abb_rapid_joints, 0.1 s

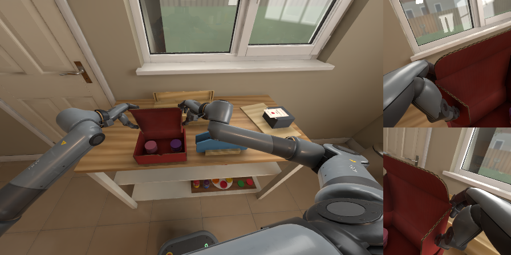R joints 32 61 -44 126 24 -44 74, 586 -77 174, 27 45 -85, 92 13 36, 48, tips 17 14 124, 26 79 125, 6 79 125, -15 79 121. L joints 25 57 -26 120 52 -44 39, 607 123 179, 19 -48 -86, -90 28 -35, 48, tips 17 -14 124, 27 -79 124, 6 -79 124, -15 -79 121. Torso joints 609. Base. Camera 129 -18 566, 69 -16 -71, -22 -97 0
T_ROB_R: MoveAbsJ [31.6,61.4,-43.9,126.0,24.2,-44.1,74.0], vmax, fine, tool0;
T_ROB_R: g_MoveTo 48.4;
T_ROB_R: Set_thumb [17.1,13.9,124.1];
T_ROB_R: Set_index [26.4,78.8,125.0];
T_ROB_R: Set_middle [5.6,78.7,124.8];
T_ROB_R: Set_ring [-15.5,79.1,121.0];
T_ROB_L: MoveAbsJ [24.8,56.7,-26.4,120.3,52.3,-44.1,39.1], vmax, fine, tool0;
T_ROB_L: g_MoveTo 48.4;
T_ROB_L: Set_thumb [16.6,-14.1,124.2];
T_ROB_L: Set_index [26.5,-79.4,124.3];
T_ROB_L: Set_middle [5.6,-78.6,124.4];
T_ROB_L: Set_ring [-15.5,-79.2,121.0];
Set_torso [609.0];
Set_base [0.0,0.0,0.0];

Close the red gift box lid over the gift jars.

T_ROB_R: MoveAbsJ [31.8,61.0,-44.0,125.7,24.0,-44.2,74.1], vmax, fine, tool0;
T_ROB_R: g_MoveTo 47.8;
T_ROB_R: Set_thumb [19.1,14.0,124.3];
T_ROB_R: Set_index [26.6,77.8,124.8];
T_ROB_R: Set_middle [5.6,78.9,125.0];
T_ROB_R: Set_ring [-15.5,79.2,121.0];
T_ROB_L: MoveAbsJ [25.0,56.5,-26.5,120.0,52.2,-44.1,39.2], vmax, fine, tool0;
T_ROB_L: g_MoveTo 47.6;
T_ROB_L: Set_thumb [17.6,-15.1,123.2];
T_ROB_L: Set_index [26.7,-79.2,124.3];
T_ROB_L: Set_middle [5.6,-78.7,124.3];
T_ROB_L: Set_ring [-15.1,-79.1,121.0];
Set_base [-0.1,0.0,0.0];
